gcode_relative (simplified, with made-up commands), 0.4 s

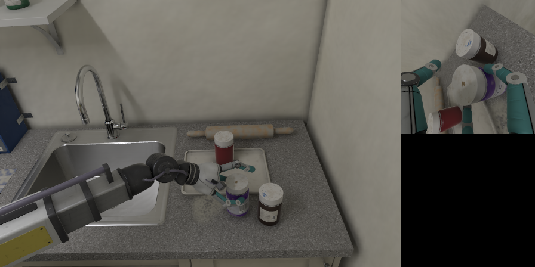R 409 -671 1026, 22 -82 -53, -13 51 -85, 84, tips 0 -64 146, 38 19 147, -39 20 147. Camera -250 -620 1717, 80 6 -60, 2 -100 -6

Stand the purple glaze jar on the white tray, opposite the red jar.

G91 G1 X37.9 Y15.1 Z24.0 A-5.8 B-1.2 C1.9 S69.1
